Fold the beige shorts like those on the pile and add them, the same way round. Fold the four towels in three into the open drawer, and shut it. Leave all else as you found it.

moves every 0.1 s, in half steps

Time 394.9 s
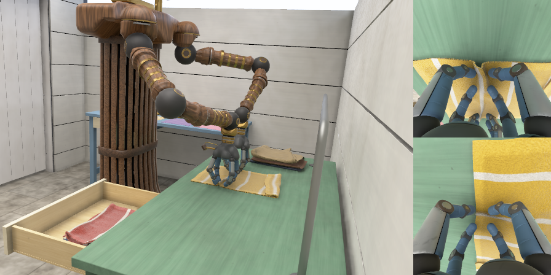C512 R528629605494599484590512541049t500464678i533500677m499533677r466500678e470535537 L547629657494599484591512540044t500533677i532500676m500469677r468500677e581496745

Rt500501500i499500500m501498500r502500500
R499500503t500499500i502500501m501502501r500501500 L499500503t500499500m500501500r501500500
Rt500502500i498500500m501498500r504500499
R499500503t500500501i502500502m500502502r499500501 L499500504
Ri501500501m500501501r501500500 Li499500500m500501500r501500500
R499500503t500503499i497501499m501496499r504500499
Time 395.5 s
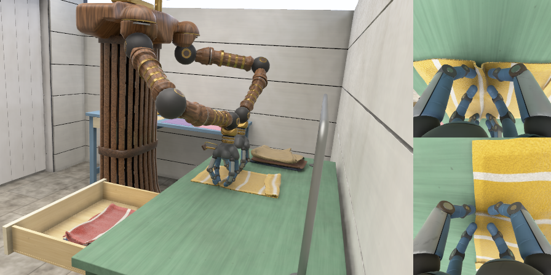C512 R528629605494599484590512541047t500465679i532499678m499531678r468500678e470535537 L547629658494598484591512540042t500532677i531500676m500470677r469500676e581496746

Rt500501500i502501501m501502501r499500500
R499502503t500503499i498501499m501497499r503500499 Lr501500500
Rt500500501i501500501m501502501r498500501 L499500503
Rt500501500i500501500m501500500r501500500 Lt500499500
Rt500502499i497501499m501497499r504500499
R499500503t500503498m501496499r505500498 Lm500501500
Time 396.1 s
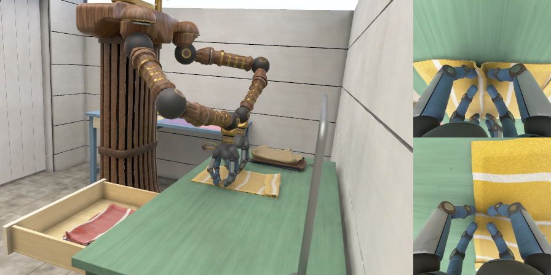C512 R528629605494599484590512541042t500467678i530499677m499530677r470500678e470535537 L547629658494598484591512540041t500531677i530499676m500471677r470500676e581496746

Rt500503499 L499500503i499501500
R501500502i498500500
R501500502 L499500503
R499500503m500499500r501500500 L499500504r501500500
R499500503i499500500
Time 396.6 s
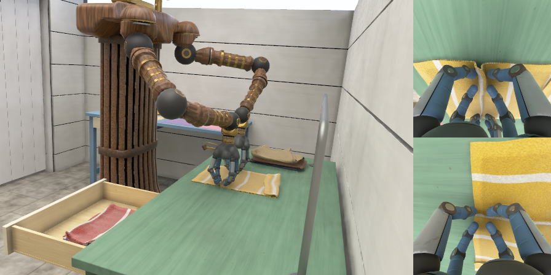C512 R528630606494599484590512541036t500470677i528499677m500526676r474500676e470535538 L547630659494598484591512540039t500530677i529500676m500472677r471500676e581496747

R499500504t500501500m500499500r501500500
Ri499501500 L499502503
R499500503r501500500 Lm500501500
R499500503t500501500i499501500m501499500 L499500504t500500501
Rr501500500
